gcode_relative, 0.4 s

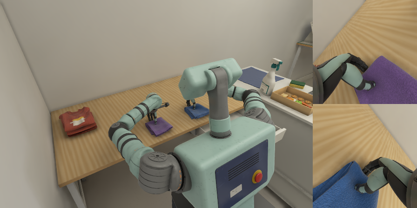R 611 -314 801, -23 0 -97, 97 -1 -23, 35, tips 13 15 104, 18 62 105, 4 63 105. L 616 -14 801, -20 -3 -98, -98 1 20, 39, tips 12 -12 104, 18 -63 105, 3 -64 105. Base. Camera -197 389 1523, 74 -39 -55, -49 -87 -4

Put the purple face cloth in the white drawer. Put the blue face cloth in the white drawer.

T1 G91 G1 X-4.1 Y-0.1 Z0.9 A0.0 B0.0 C0.0 S22.9
T1 M100 (thumb) -0.1 3.0 -0.1
T1 M100 (index) 0.0 -4.5 0.0
T1 M100 (middle) 0.0 -5.8 0.0
T2 G91 G1 X-4.1 Y-0.2 Z0.9 A0.0 B0.0 C0.0 S26.1
T2 M100 (thumb) 0.1 -3.8 -0.1
T2 M100 (index) 0.0 4.4 0.0
T2 M100 (middle) 0.0 5.8 0.0
